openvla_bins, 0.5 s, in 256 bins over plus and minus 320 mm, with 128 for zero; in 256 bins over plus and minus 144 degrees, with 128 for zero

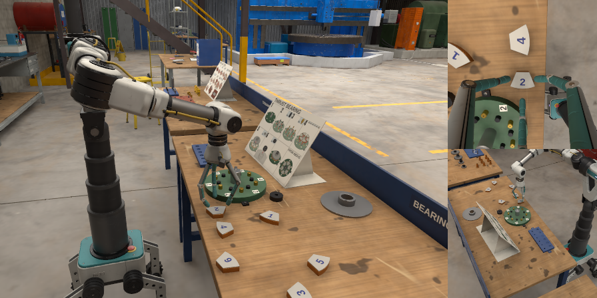R -23 170 1093, -2 93 37, -95 -13 29, 62, tips 0 -38 199, 32 19 199, -32 19 200. Base. Camera 1434, 1 -93 -37

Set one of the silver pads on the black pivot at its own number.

128 130 129 128 128 128 90 128 128 128 128 128 128 128 128 128 128 128 128
